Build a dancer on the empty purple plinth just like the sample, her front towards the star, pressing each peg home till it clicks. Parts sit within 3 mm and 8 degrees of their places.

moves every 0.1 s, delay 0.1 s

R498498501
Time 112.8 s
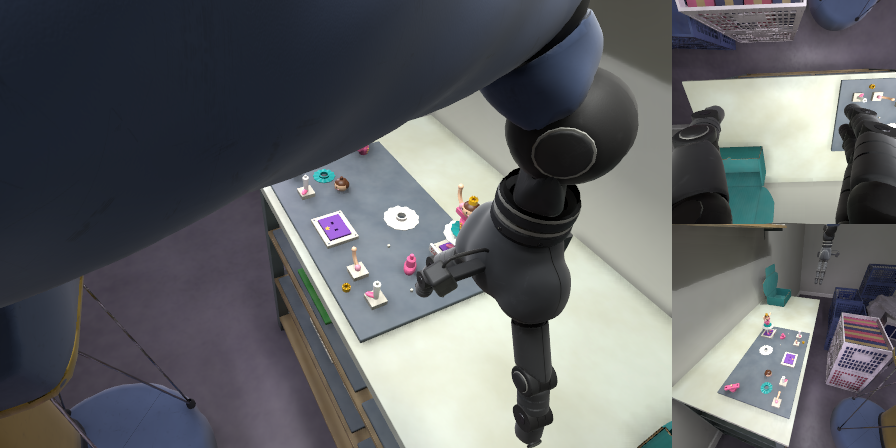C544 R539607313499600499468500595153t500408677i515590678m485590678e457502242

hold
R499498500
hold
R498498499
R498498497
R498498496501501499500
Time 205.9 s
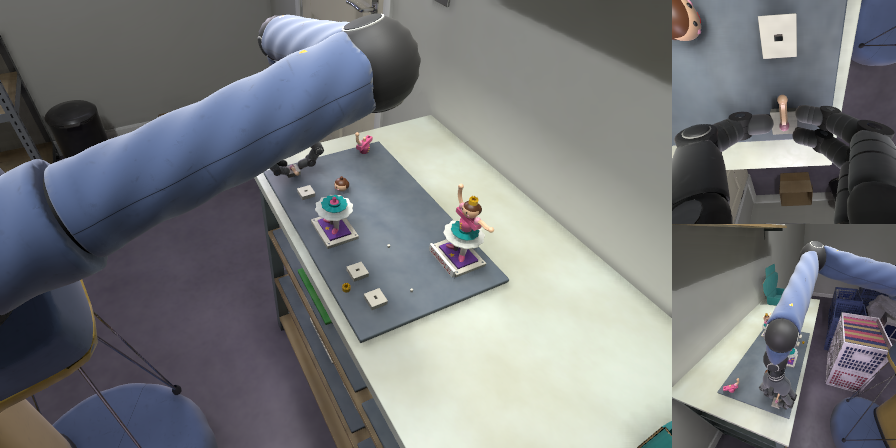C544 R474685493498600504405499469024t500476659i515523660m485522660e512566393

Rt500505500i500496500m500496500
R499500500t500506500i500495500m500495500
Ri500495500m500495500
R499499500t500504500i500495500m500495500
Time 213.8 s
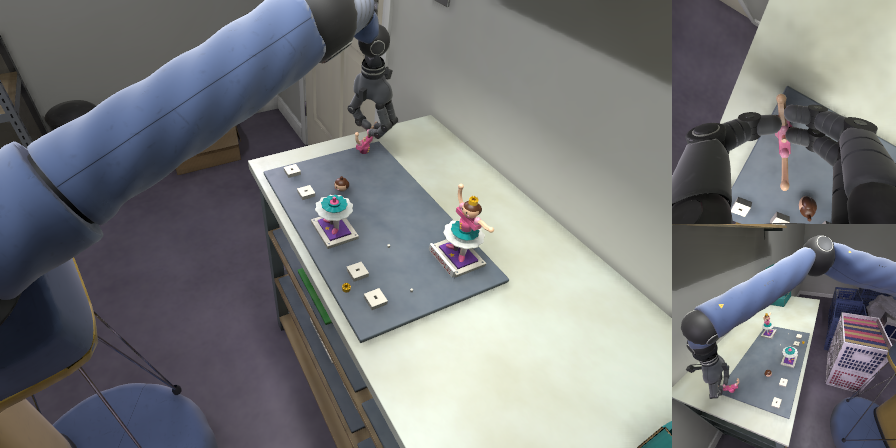C544 R528677527505600507576501435003t500486659i515509660m485513661e492560418

hold
R498499499
R498501500
hold
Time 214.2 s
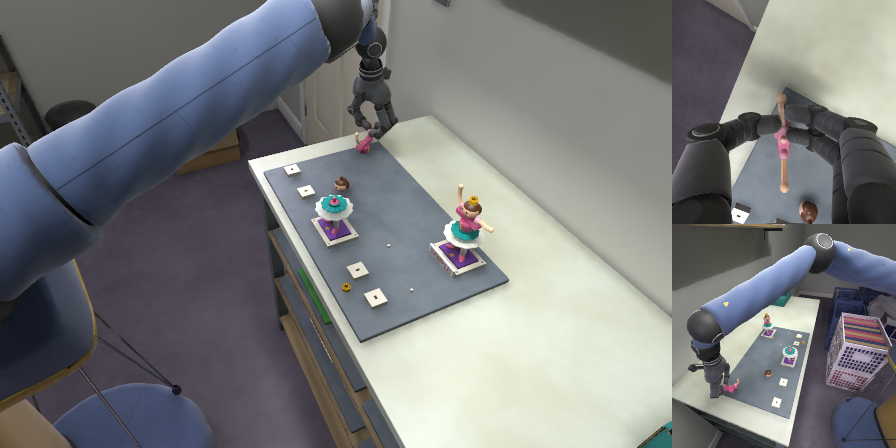C544 R528677527508599510576500435003t500486659i515509660m485513661e494559415

R498501500
hold
hold
R499501500
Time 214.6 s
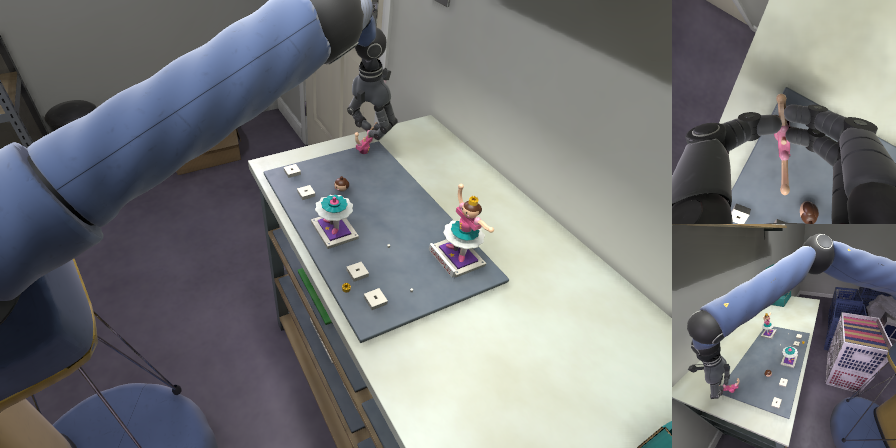C544 R528677527508599510576500435003t500486659i515509660m485513661e495559415

Rt500506497i500498499
Rm500491495
Rm500492495
Rt500504498i500499500m500493496
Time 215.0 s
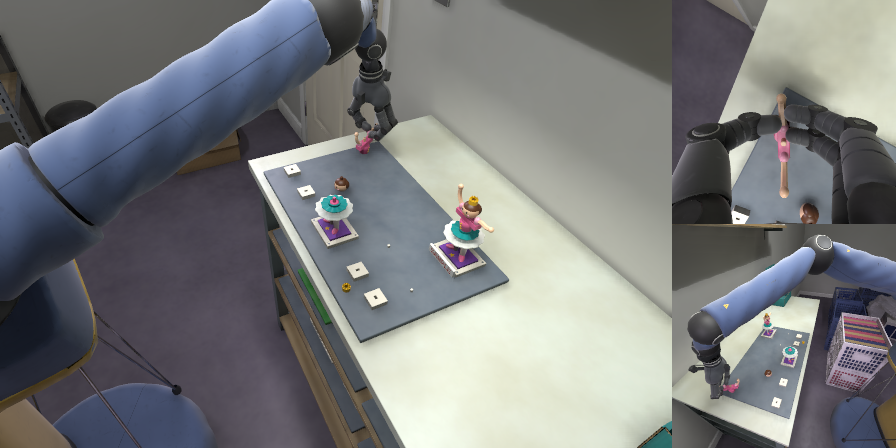C544 R528678527508599510576500435003t500486659i515509660m485513661e495560415

R498497500
hold
Ri500499499
hold
hold
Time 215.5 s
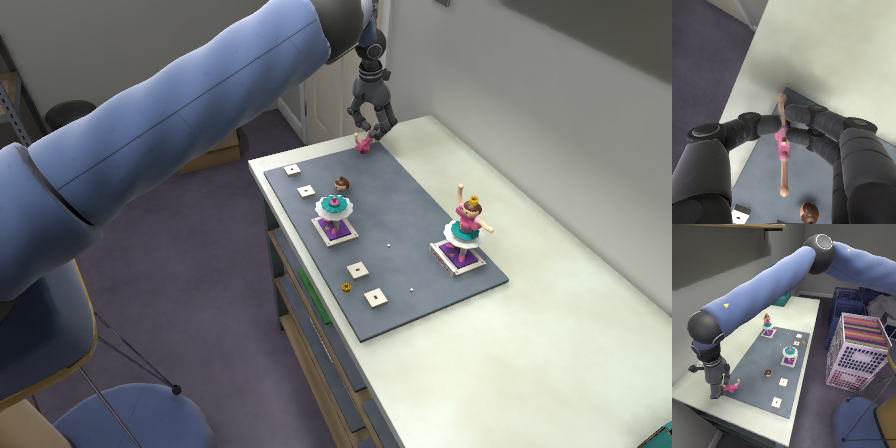C544 R528678527508599510576500435003t500486659i515509660m485513661e495559415

R499500500t500507496i500497498m500491495
R499502500t500509495i500495498m500489494
R498504500
R498504499
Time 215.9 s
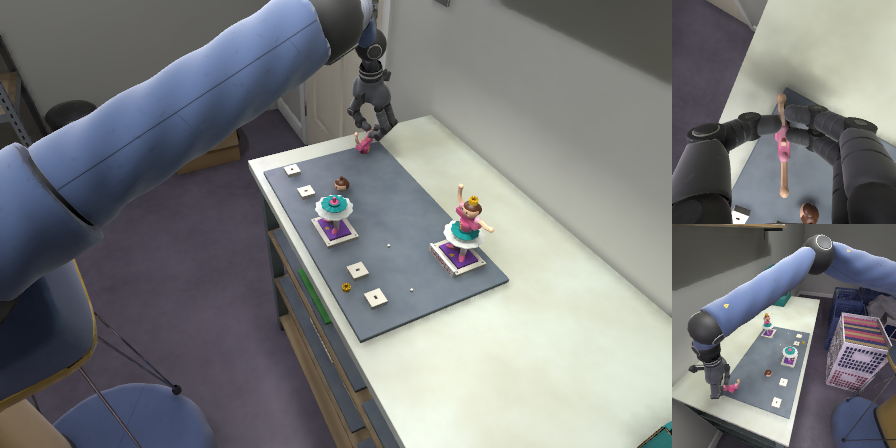C544 R528678527508599510576500435003t500486659i515509660m485513661e495560415

R498503499
R498502498
R497503498t500511494i500495497m500487493
R497504499t500512493i500494496m500486492
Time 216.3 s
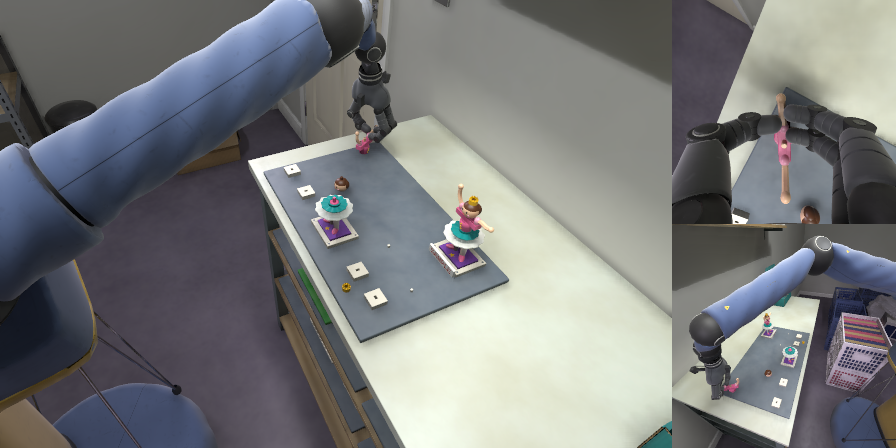C544 R528679527508599510576500435003t500486659i515509660m485513661e495560415

R498504499t500513492i500493496m500485492
hold
hold
hold
